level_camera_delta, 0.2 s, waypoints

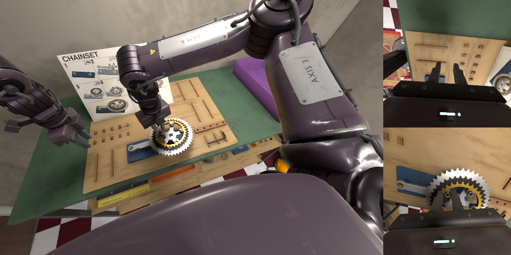R -133 442 297, 0 100 0, 76 0 65, 21. L -387 419 226, 0 100 0, -33 0 94, 30. Base. Camera 1388, 0 83 56, 100 0 0

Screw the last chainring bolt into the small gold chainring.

R501497501500500500506 L500500500
